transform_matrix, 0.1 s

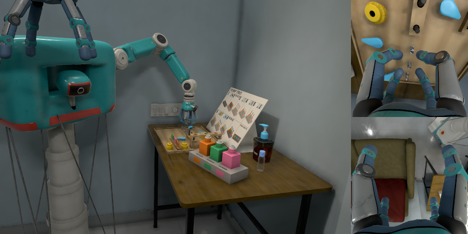R 513 -319 1216, 0 0 -100, 0 100 0, 126, tips 0 -73 123, 72 0 123, 0 72 123, -72 0 123. L 234 638 829, 0 0 -100, 18 -98 0, 36, tips 0 25 123, 25 0 123, 0 -25 123, -25 0 123. Base. Camera 895 -562 1222, -51 82 -26, 84 53 3
right matrix: -1.000 0.001 0.000 0.513 0.001 1.000 0.000 -0.319 0.000 0.000 -1.000 1.216; gripper: 0.126; thumb: 0.000 -0.073 0.123; index: 0.072 0.000 0.123; middle: 0.000 0.072 0.123; ring: -0.072 0.000 0.123
left matrix: 0.983 0.182 0.002 0.234 0.182 -0.983 0.004 0.638 0.002 -0.004 -1.000 0.829; gripper: 0.036; thumb: 0.000 0.025 0.123; index: 0.025 0.000 0.123; middle: 0.000 -0.025 0.123; ring: -0.025 0.000 0.123
base: 0.000 0.000 0.000

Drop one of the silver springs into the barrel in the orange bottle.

left matrix: 0.983 0.182 0.002 0.235 0.182 -0.983 0.004 0.637 0.002 -0.004 -1.000 0.828; gripper: 0.037
